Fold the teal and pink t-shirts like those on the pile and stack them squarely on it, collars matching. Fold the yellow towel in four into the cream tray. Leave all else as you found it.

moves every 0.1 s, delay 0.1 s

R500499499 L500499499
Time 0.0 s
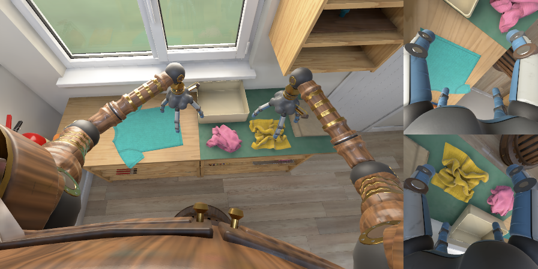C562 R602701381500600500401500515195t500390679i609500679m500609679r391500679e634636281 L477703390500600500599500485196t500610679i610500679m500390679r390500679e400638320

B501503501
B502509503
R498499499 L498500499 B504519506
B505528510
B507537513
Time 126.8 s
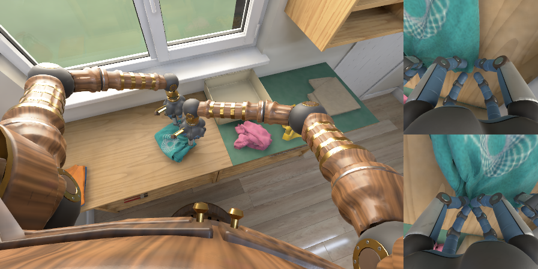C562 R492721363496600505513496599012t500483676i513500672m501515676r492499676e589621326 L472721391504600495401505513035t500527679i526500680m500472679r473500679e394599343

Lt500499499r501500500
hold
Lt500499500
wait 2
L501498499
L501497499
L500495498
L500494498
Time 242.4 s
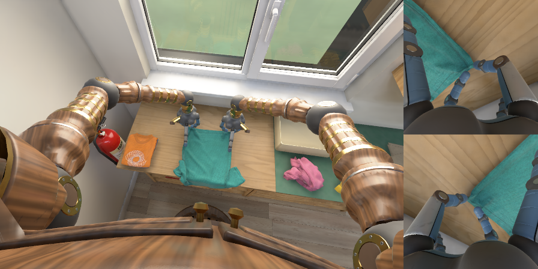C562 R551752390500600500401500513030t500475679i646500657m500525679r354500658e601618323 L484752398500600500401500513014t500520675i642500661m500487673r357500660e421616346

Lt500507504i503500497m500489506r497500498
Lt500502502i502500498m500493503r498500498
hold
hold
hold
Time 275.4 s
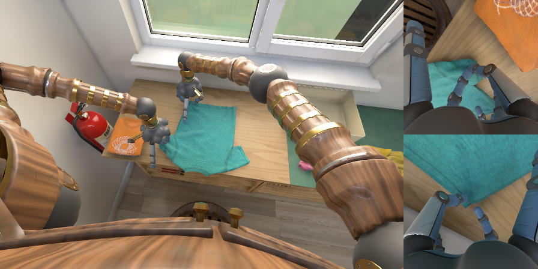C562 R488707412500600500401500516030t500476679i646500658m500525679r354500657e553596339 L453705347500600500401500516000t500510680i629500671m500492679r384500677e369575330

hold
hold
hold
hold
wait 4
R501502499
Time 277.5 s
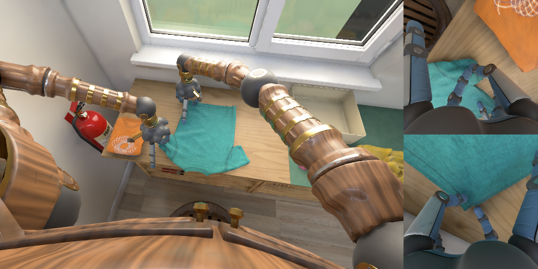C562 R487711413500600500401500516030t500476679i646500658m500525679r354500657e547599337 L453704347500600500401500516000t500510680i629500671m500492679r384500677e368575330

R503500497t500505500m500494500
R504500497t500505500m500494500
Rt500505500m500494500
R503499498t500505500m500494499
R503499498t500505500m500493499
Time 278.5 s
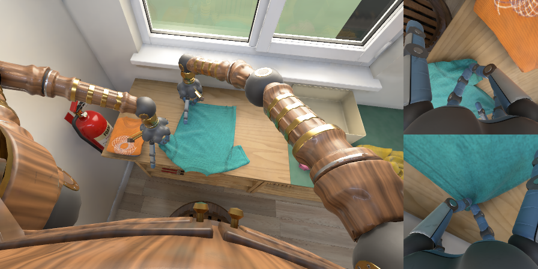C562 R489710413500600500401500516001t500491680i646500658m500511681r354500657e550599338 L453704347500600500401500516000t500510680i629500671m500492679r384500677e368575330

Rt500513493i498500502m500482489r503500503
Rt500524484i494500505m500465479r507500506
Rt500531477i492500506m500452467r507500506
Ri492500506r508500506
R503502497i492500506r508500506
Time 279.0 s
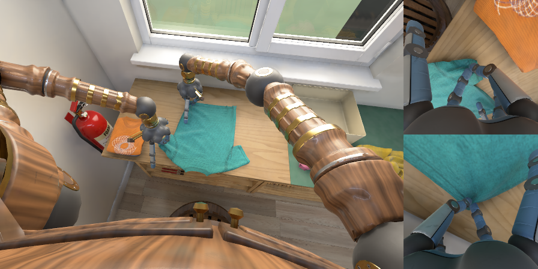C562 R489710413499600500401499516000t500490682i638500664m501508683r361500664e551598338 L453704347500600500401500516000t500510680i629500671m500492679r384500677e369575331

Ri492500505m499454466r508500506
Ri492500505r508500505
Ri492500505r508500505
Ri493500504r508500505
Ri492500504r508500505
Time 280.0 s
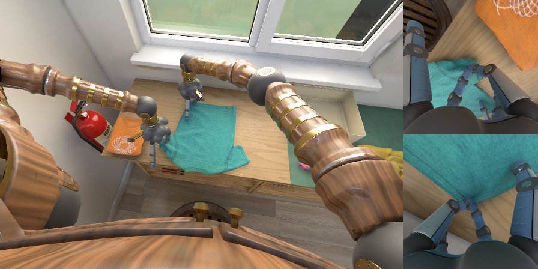C562 R489710413498600500401498516000t500490682i618500676m501508683r380500676e552598338 L454702347499600500401499516000t500510680i629500671m500492679r384500677e369574331

R506489498501500507500r503500501 L513478497501499506500
R506487497501500508500r503500501 L516477495501500506500
R507487497501500507500 L517479495501500506500
R506488497501500507500e523497500 L519481495501500507500
R507489497501500508500 L521482495501500507500
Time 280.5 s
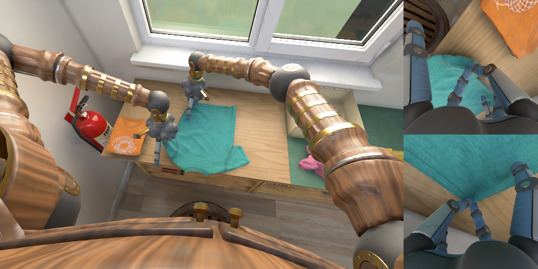C562 R492704412485599503403485516000t500490682i616500677m501508683r385500677e571596340 L461690345486599503402486515000t500510680i629500671m500492679r384500677e381569342

R508490498501500508500 L524484495501500506500e535496523
R508492497501500508500 L524486495500500506500
R508493497501500508500 L525489495501500507500
R509493497501500507500 L526492494501500507500
R509494497501500507500 L528494494501500506500t500472480
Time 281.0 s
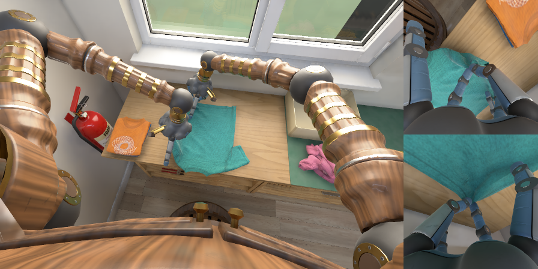C562 R495700411471596505406471516000t500490681i616500677m501508683r385500677e585597338 L474684343474597504405474515000t500507679i629500671m500495678r384500677e400569353

R509496497501500508500 L528497494501500506500
R509497497501500508500 L527500494501500507500e545508515
R509498497501500507500 L527502494501500507500e546509513
R509499497501499507500 L527505494501501506500e545510510
R509501497501500508500 L527508494501501506500
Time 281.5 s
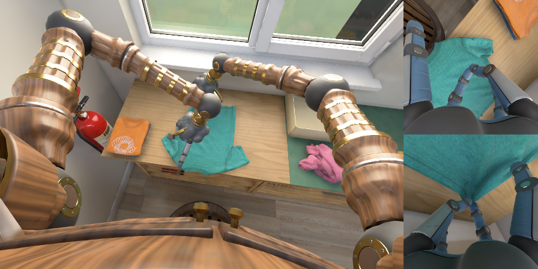C562 R498699411460591507410459515000t500491681i616500677m501508683r385500677e595601334 L487683340464593505408464514000t500507679i629500671m500495678r384500677e420572360

R508502497501500508500 L525511494501500506500t500475483i497500501m500532475r503500501
R508503496501500507500 L524514494501500506500t500482488i494500504m500523483r507500503
R507504497502500507500e510514490 L522516495502500506500t500488492i492500505m500515490r509500504
R507505498502500508500e509515489 L521517495502500506500t500495496i491500505m500505496r509500503
R506507498501500508500 L519519495501500506500t500498498i502500499m500501498r499500499
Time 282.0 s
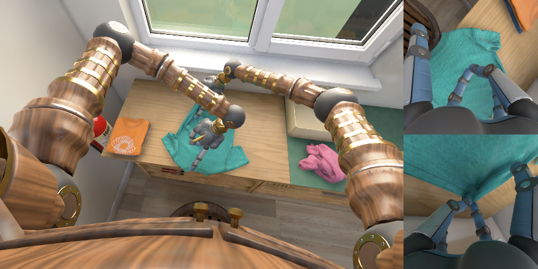C562 R502701410446583509418445513000t500491681i616500677m501508683r385500677e605610327 L501692338452587508414451514000t500508679i620500676m500494678r393500681e447583362

R506507498501500507500 L517521497501500505500t500498498i511500493m500501498r488500494
R504508497501500507500 L515522497501500505500i516500490r482500492e532518493
R504508498502501507500 L512521497501501505500t500498498i513500491m500502499r484500492e531514493
R503506499502500506500 L508518497501501504500i509500493r489500494
R501505498501500504500 L505513497501500503500i507500495r493500496
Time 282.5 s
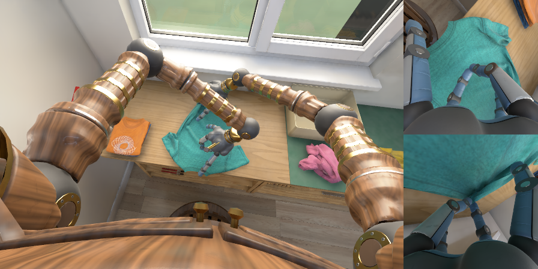C562 R504705409435575511426434512000t500491681i616500677m501508683r385500677e607619320 L508703337443581509420442513000t500509678i631500670m500492678r375500672e464592358

R500502499500500502500 L502506498r495500497
R499500499
Li503500497r498500499
hold
hold
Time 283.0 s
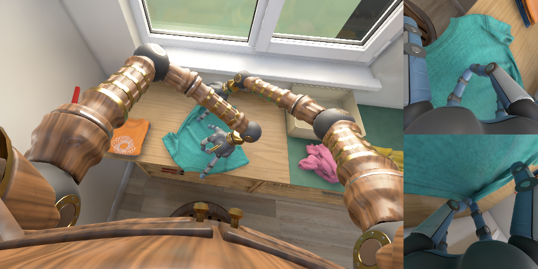C562 R505706409434574511427433512000t500491681i616500677m501508683r385500677e607621319 L509705336442581509420441513000t500509678i635500667m500493678r369500669e466593358

hold
R499499499
R497500500
R497500501
hold
hold
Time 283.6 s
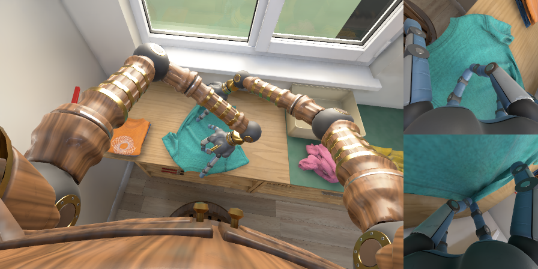C562 R504706410434574511427433512000t500491681i616500677m501508683r385500677e606621320 L509705336442581509420441513000t500509678i632500669m500493678r369500669e466593358

L493493501500500497500i505500496
L486486503499500494500t500501500m500498500r497500498
L479482505499500490500t500512501i513500490m500487501r491500494
L473482507498500488500t500522502m500478501r487500490
L467486510497500487500t500518500i509500493m500480501r489500491e433480504
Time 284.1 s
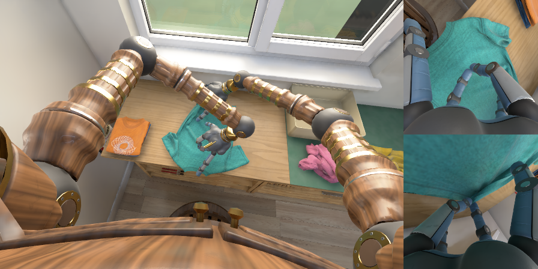C562 R504706410434574511427433512000t500491681i616500677m501508683r385500677e606621320 L504700338449586509415449513004t500513679i634500668m500489678r365500666e453588360

L463493511498500487500t500509499i505500496m500488501e430481499
L460496512498500487500t500501499i504500496e427484492
L458497513498500488500m500499500e426485486
L458497514498499488500i504500496e427485480
L458498515498499488500t500499500m500501500e429484475
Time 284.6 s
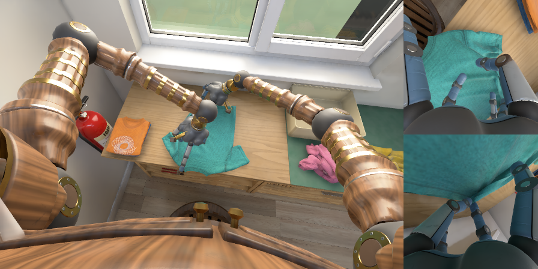C562 R504706410434574511427433512000t500491681i616500677m501508683r385500677e606621319 L485696344472596505405472516040t500530679i642500661m500470679r355500658e415578358

L459499516498500488500e436485471
L462501515498500489500
L466505515499500491500t500499500m500501500
L471510513499500493500
L478511510499500494500
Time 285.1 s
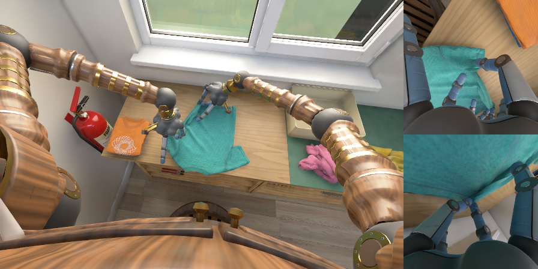C562 R505707410434574511427433512000t500491681i616500677m501508683r385500677e607621320 L464698353493600501402493516038t500529679i643500661m500471679r355500658e382572342

L484509508500499496500
L492504504500499498500
hold
L501499499
hold
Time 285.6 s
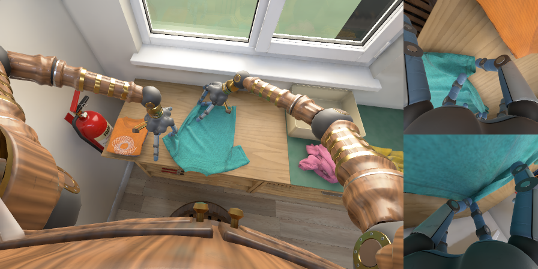C562 R505707410434574511427433512000t500491681i616500677m501508683r385500677e607621320 L457702357500600500401500515037t500528679i643500661m500472679r355500658e373572336

L500500498
L500501496
L501503494
L501506493
L501508491
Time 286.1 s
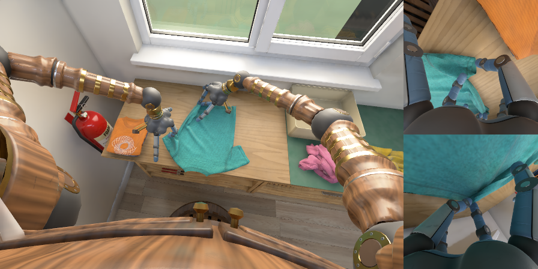C562 R504707410434574511427433512000t500491681i616500677m501508683r385500677e606621320 L456703356500600500401500515037t500528679i643500661m500472679r355500658e373573335

L501510492
L501511495
L500511497e505507503
L500510498
L501508499
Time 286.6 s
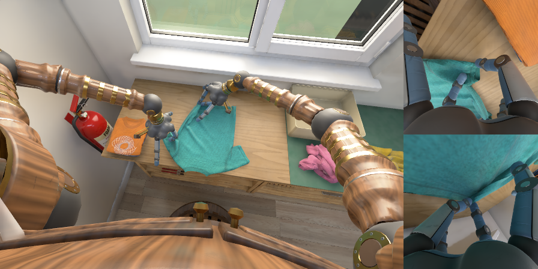C562 R505707410434574511427433512000t500491681i616500677m501508683r385500677e606621320 L456709353500600500401500515037t500528679i643500661m500472679r355500658e374578335

L501506499
hold
hold
L501501499t500498500i503500497m500501501
L502501499t500496500m500503501
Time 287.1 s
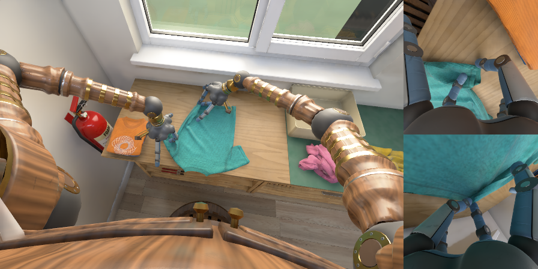C562 R504707410434574511427433512000t500491681i616500677m501508683r385500677e606621320 L457711353500600500401500515035t500528679i643500661m500473678r355500658e374580335

L502501499t500496500
L502501499t500496500m500503501
Lt500496500m500503501
L501501499t500496500m500503501
L502501499t500496500m500503501
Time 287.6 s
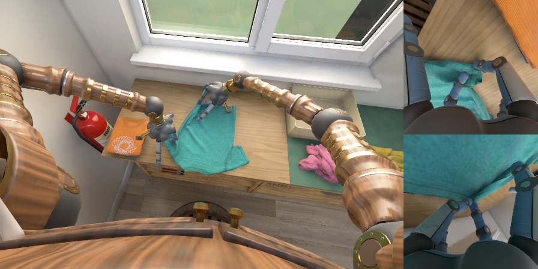C562 R504707410434574511427433512000t500491681i616500677m501508683r385500677e606621320 L458711353500600500401500515022t500521679i642500662m500480678r355500658e375580336

L502501499t500496500m500503501
L501501499t500496500m500503501
L502501499t500496500m500503501
Lt500496500m500503501
L502501499t500495500m500503501
